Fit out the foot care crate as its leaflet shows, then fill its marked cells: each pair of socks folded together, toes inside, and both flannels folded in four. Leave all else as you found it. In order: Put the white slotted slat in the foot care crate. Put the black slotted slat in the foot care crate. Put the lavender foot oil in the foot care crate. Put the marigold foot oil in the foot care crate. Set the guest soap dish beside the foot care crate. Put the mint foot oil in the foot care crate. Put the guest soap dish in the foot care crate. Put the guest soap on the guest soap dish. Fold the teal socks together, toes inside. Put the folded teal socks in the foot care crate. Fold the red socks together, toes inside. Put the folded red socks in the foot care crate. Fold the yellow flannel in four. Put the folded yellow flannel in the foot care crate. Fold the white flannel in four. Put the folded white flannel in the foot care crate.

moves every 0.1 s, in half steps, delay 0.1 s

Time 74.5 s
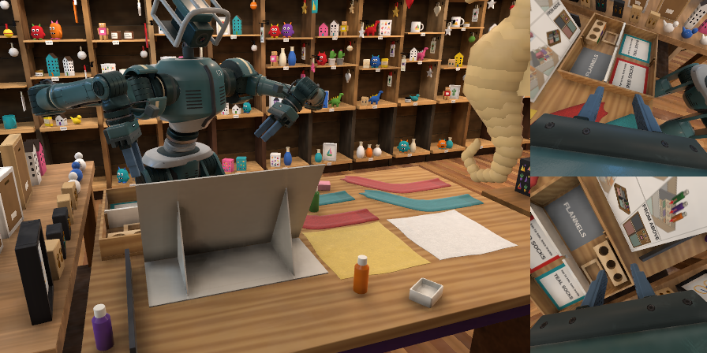C519 R422587497521598496505495400041e350547542 L496584579431566471461500592050e547566666

R493520483495534491500
R491520483497534490500
R493520483497534490500
R493520481495534491497
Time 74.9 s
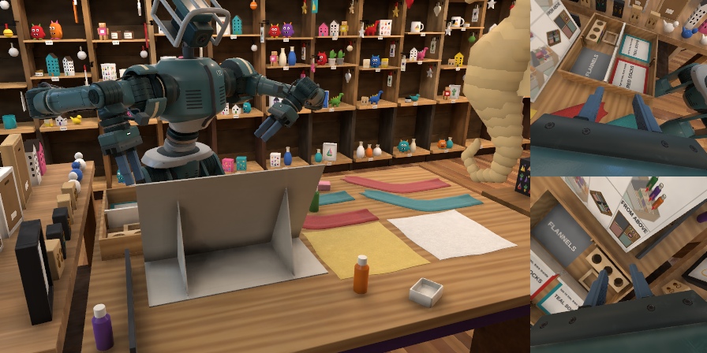C519 R420592493525596486476492403037e346550545 L496584579431566471461500592050e547566666

R491520483495534493500
R491520483497534492500
R491520481497534490500
R491520481495534491497
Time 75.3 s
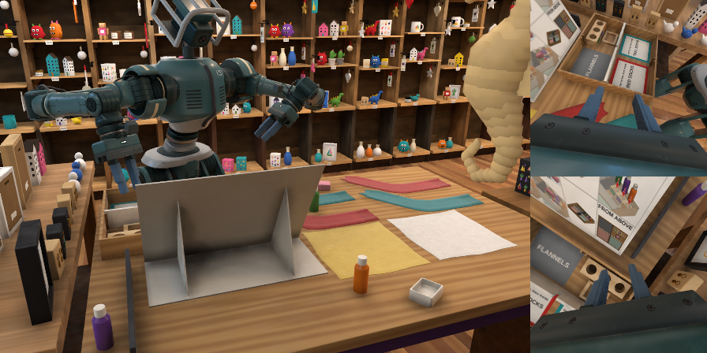C519 R418596489527593477452492413034e343551547 L496584579431566471461500592050e547566666

R491520483495534493500
R491520483495534493500
R491520483497534490500
R489520483497534490497
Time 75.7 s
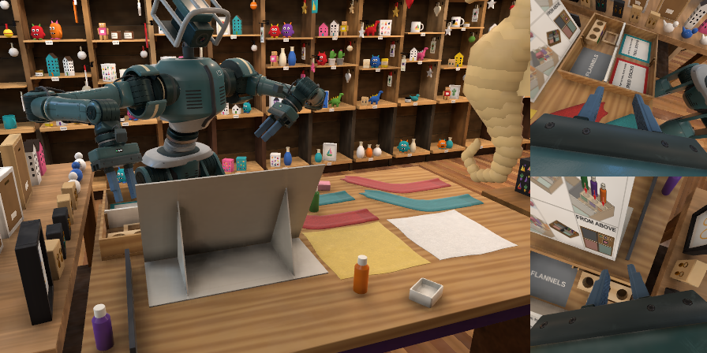C519 R417600486526591467431493428031e342552548 L496584579431566471461500592050e547566666

R491520481495534493500
R493522481495534493500
R497526478497528492500
R501530478497522494500
